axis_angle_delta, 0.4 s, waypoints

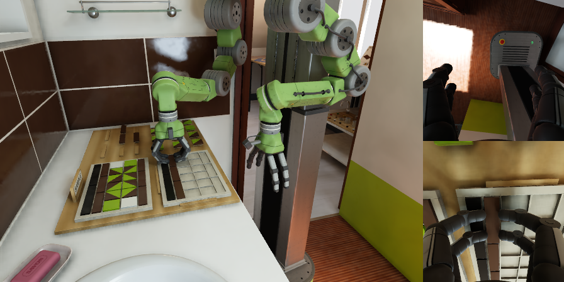R 378 11 23, 0 1 -100, -98 18 0, 16, tips 18 -18 130, 18 15 130, -18 15 130, -18 -17 131. L 125 199 6, 0 0 -100, 0 -100 0, 126, tips 18 74 147, 18 -74 147, -18 -74 147, -18 74 147. Base. Camera 582 801 456, -37 -83 -41, -91 41 -2

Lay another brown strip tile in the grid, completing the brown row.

right position: 0.0 -0.1 0.0; gripper: 2.2; thumb: 0.0 -0.3 0.0; index: 0.0 0.3 0.0; middle: 0.0 0.3 0.0; ring: 0.0 -0.3 0.0
left position: 0.1 0.0 0.0
base: 0.0 0.0 0.0
